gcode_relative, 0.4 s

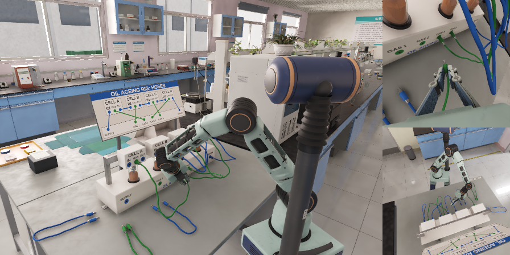R 462 225 87, 42 -52 -74, -5 -83 55, 12. Base. Camera -441 663 727, 83 -43 -34, -45 -89 2

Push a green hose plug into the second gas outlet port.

G91 G1 X35.5 Y10.9 Z-22.4 A-7.0 B0.2 C20.1 S0.2
